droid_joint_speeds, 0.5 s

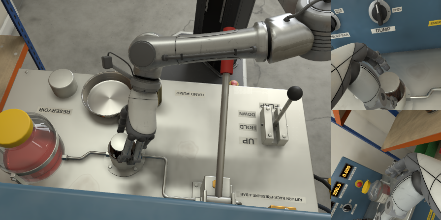R joints 38 56 -13 110 -99 43 -86, 621 -129 1078, 13 99 -6, 96 -14 -25, 104, tips 9 -10 133, 25 112 135, 7 113 135, -11 113 131. L joints 89 80 -87 103 -123 74 -57, 677 385 913, 39 -15 -91, -44 -90 -4, 60, tips 12 -13 134, 26 -89 136, 6 -90 135, -11 -43 72. Torso joints 577. Camera 805 689 1612, -33 -38 -86, -77 64 1

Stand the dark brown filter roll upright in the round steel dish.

[0.00, 0.00, 0.00, 0.00, 0.00, 0.00, 0.00, 0.00, 0.000, 0.000, 0.000, 0.000, 0.000, 0.000, 0.000, 0.000, 0.000, 0.000, 0.000, 0.000, 0.00, 0.00, 0.00, 0.00, 0.00, 0.00, 0.00, 0.69, 0.001, -0.008, 0.002, 0.000, 0.022, 0.000, 0.000, 0.023, 0.000, 0.000, 0.000, 0.000, 0.000]
